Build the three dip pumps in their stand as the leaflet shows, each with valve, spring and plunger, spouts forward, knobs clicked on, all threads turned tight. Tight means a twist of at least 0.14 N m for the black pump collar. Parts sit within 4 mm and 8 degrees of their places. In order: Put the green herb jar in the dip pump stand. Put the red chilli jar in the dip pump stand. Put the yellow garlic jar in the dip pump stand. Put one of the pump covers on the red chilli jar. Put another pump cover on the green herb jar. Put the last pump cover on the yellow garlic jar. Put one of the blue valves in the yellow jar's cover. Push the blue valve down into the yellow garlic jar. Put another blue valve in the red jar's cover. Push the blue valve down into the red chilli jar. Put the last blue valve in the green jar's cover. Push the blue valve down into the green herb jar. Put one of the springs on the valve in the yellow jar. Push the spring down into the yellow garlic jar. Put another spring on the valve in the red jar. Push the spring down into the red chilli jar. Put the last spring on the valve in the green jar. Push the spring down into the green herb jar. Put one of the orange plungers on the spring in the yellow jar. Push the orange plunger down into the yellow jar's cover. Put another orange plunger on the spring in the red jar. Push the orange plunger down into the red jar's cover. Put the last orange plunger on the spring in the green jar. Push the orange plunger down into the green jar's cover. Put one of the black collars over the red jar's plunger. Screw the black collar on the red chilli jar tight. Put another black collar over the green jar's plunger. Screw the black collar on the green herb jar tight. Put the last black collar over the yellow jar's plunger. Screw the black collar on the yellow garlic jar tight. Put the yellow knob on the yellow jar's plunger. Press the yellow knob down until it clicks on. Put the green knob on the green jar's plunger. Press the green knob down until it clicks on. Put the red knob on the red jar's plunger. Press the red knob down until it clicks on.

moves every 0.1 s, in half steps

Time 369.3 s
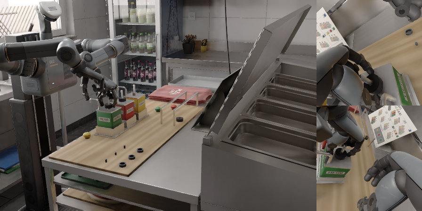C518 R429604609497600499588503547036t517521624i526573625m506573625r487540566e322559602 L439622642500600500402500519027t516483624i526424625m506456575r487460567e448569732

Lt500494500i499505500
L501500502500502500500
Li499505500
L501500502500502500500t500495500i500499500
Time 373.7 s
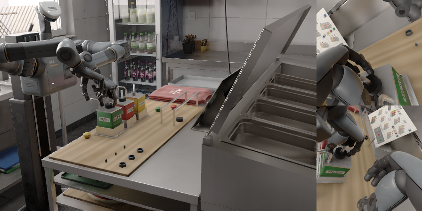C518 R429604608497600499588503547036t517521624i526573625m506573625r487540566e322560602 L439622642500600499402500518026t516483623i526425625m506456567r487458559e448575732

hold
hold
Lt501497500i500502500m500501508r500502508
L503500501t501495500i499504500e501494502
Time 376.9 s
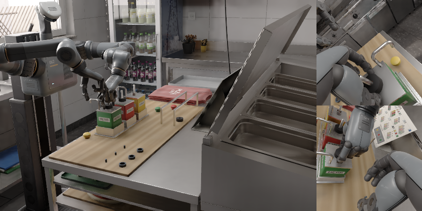C518 R429604608497600499588503547036t517521624i526573625m506573625r487540566e322560602 L440623641500600501541499591022t517480624i526427625m506455564r487458557e456577751

L499498503497410499500i500496500
L499498503498410501500e501486509
L498500501500406500500i500499500m500501505r500501504
L500502500499400498500m500500506r500502506
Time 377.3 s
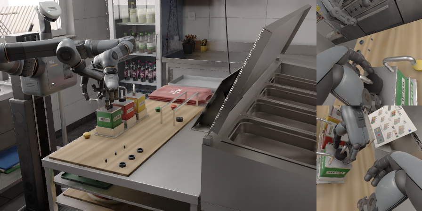C518 R429604609497600499588503547036t517521624i526573625m506573625r487540566e322560602 L440623642500600501474499597027t516483624i526423625m506456565r487458558e456572753

L500498500499394498500i500501500m500500506r500502506
L497498502499390498500m500500506r500501505e477490428
L497498502501388497500m500500505
L497498502501392497500m500500504r500500502e460494410
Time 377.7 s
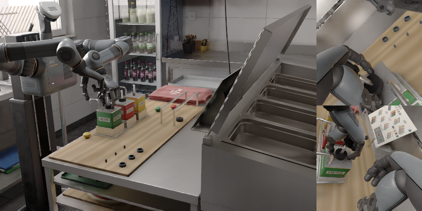C518 R429604608497600499588504547036t517521624i526573625m506573625r487540566e322560602 L440623642499600500412500548027t516483624i526424625m506456573r487460565e452571740

L497498502501430497500
L498498501502474499500r500500501
hold
hold
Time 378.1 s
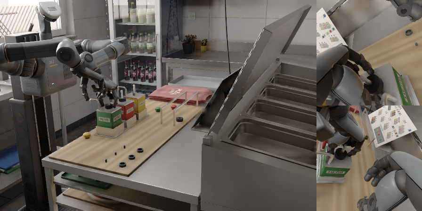C518 R429604608497600499588503547036t517521624i526573625m506573625r487540566e322560602 L440622642500600500402500519027t516483624i526424625m506456575r487460566e448571733

hold
hold
Lt500495500i499506500
hold
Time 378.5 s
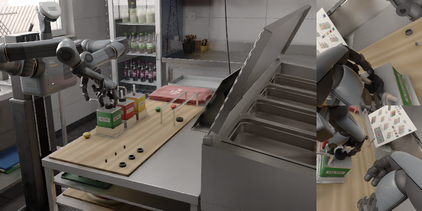C518 R429604608497600499588503547036t517521624i526573625m506573625r487540566e322560602 L439623642500600500402500519026t517483624i526425625m506456575r487460566e448571733

Lt500495500i499506500
L500500500t500496500i500501500
L500500500500502500500t501498499i500504499
L498500501500506500500t501494499i500508498m500500499r500499499
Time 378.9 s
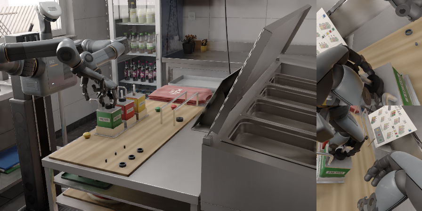C518 R429604608497600499588503547036t517521624i526573625m506573625r487540566e322560602 L440622642500600500402500520020t516479624i526428625m506456575r487460566e448571733

L500500500500518500500t501490498i499513497m500500497r500500497
L502500499500534500500t501489498i499513497
L502500499500566500500t501488498m500500497r500500497
L502502499501594502500m500500497r500500497e532502576
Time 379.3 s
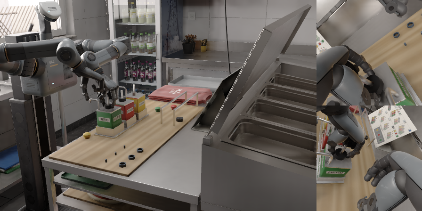C518 R429604608497600499588503547036t517521624i526573625m506573625r487540566e322560602 L440623642500600500411500547019t516478623i526431625m506456572r487460563e451571739

L504502500499608503500m500500497r500500497
L503502498499610503500m500500497r500500497
L502502499501602502500e513504550
L502502499501596502500m500500497r500499497e504488528
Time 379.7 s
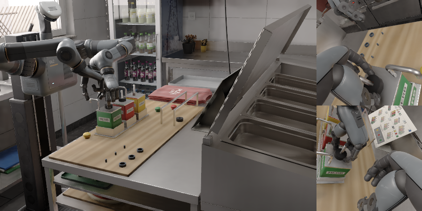C518 R429604609497600499588503547036t517521624i526573625m506573625r487540566e322560602 L440623641501600501471500596019t516478623i526431625m506456568r487460560e456572753

L501502497499592503500
L501502497499588503500
L499502498501590502500m500500497r500499499
L497502499501596502500
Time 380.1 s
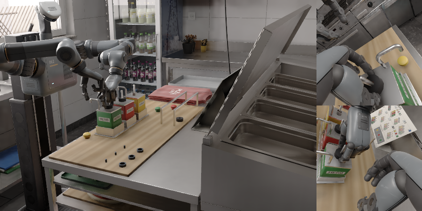C518 R429604609497600499588503547036t517521624i526573625m506573625r487540566e322560602 L440623641501600500538500593019t516478623i526431625m506456565r487459558e456575751

L497502499502596503500
L496500500502562503500t502488498m500499499r500499499
L497500502501524502500
hold
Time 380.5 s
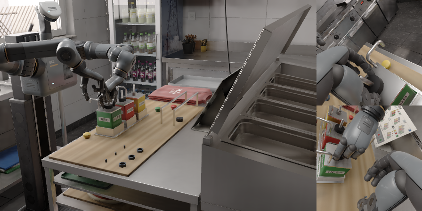C518 R429604608497600499588503547036t517521624i526573625m506573625r487540566e322560602 L440623641500600499575500566019t516478624i526431625m506455563r486457557e453580743

L499500503501500502500
hold
Lt502491498i499509498
Lt501497500i500503500
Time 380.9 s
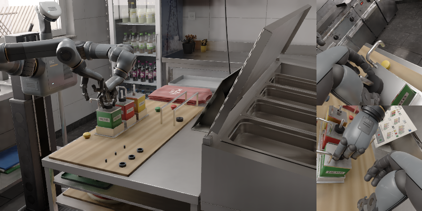C518 R429604608497600499588503547036t517521624i526573625m506573625r487540566e322560602 L440623641500600500575500566019t515478623i526430625m506455563r486457556e453580742

L500500500502496499500t500501500i500499500
L500502500500482500500t500501500i500499500
L500502500500466500500t500502500i500498500
L501500502500440500500t500502500i500498500
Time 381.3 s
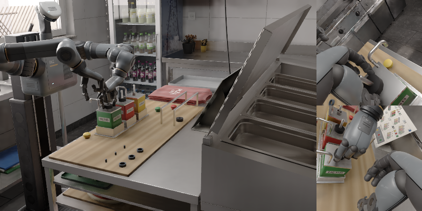C518 R429604608497600499588503547036t517521624i526573625m506573625r487540566e322560602 L440623641500600500566500576022t515480624i526429625m506455563r486457556e454580745

L504498502499418498500t501505500i501495500m500501502r500501502
L502500503499410498500t501503500m500501506r500501505
L499500503499412498500t501502500r500503506e503472526
L499500503500410500500t501500500m500500506r500502506
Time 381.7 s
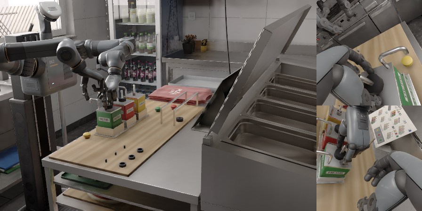C518 R429604609497600499588503547036t517521624i526573625m506573625r487540566e322560602 L440623641500600500508499600027t516484624i526424625m506456568r487459561e456573754

L499500503500404500500m500500506r500501505
L501498502499400498500m500500505r500500504
L498498501499396498500m500500504
L497498502499390498500
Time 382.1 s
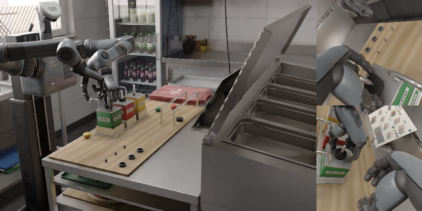C518 R429604609497600499588504547036t517521624i526573625m506573625r487540566e322560602 L440623642499600500439499579027t517484624i526424625m506456574r487460566e455571749

L497498502499388498500
L497500502501394497500e462494413
L497500502501430497500
L498500501502472499500
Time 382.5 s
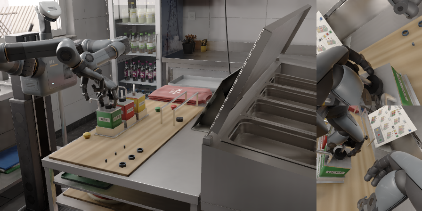C518 R429604608497600499588503547036t517521624i526573625m506573625r487540566e322559602 L439623642500600499402500521027t517484624i526424625m506456575r487460566e449570733

hold
hold
hold
hold
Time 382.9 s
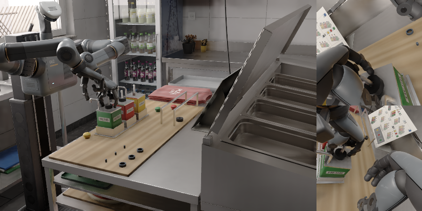C518 R429604609497600499588503547036t517521624i526573625m506573625r487540566e322559602 L440623642500600500402500518027t517484624i526424625m506456575r487460566e448570732

L497500499t500495500i499506500
hold
L498498501500502500500t500495500
Lt500496500i499506500
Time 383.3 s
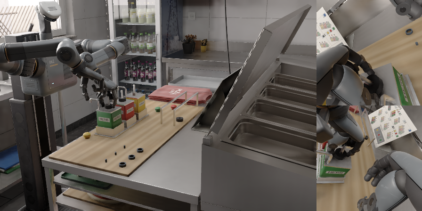C518 R429604608497600499588503547036t517521624i526573625m506573625r487540566e322559602 L439623642500600500402500519021t517479624i526428625m506456575r487460566e448570732

L497498499500502500500t500496500i500501500
L497500499500504500500t500498500i499504499
L498500501500518500500t501492498i499510497m500500498r500500498
L501500502500534500500t502487497i499516495m500500497r500500497
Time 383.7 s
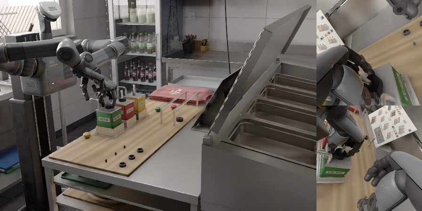C518 R429604608497600499588503547036t517521624i526573625m506573625r487540566e322559602 L439623642500600500403500525019t517478624i526429625m506456575r487460566e449570734

L503500498501564502500t502486496i499517495
L503500498501590502500t502485497i499517496m500500497r500500497e530500573
L502500499499602503500m500500497r500500497
L502500499498598501500m500500497
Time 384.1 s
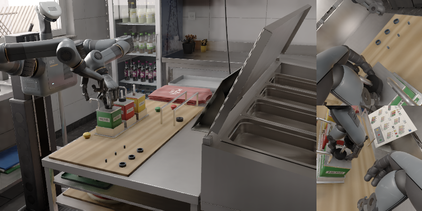C518 R429604608497600499588503547036t517521624i526573625m506573625r487540566e322560602 L440623642500600501434499576018t516478623i526431625m506456571r487460562e454571747

L501500497498572501500m500500497r500500497
L501500497498544501500
L502500499501530502500m500500497r500499497e503496512
L500500500501528502500
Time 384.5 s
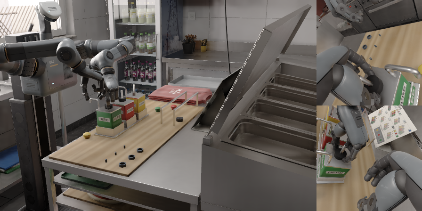C518 R429604608497600499588503547036t517521624i526573625m506573625r487540566e322560602 L440623641500600500470500595018t516478624i525432625m506456567r487460559e456572753

L500500500500528500500m500500497r500499498
L500500500500528500500
L499500498501528502500
L499500498499528503500m500499498r500499499
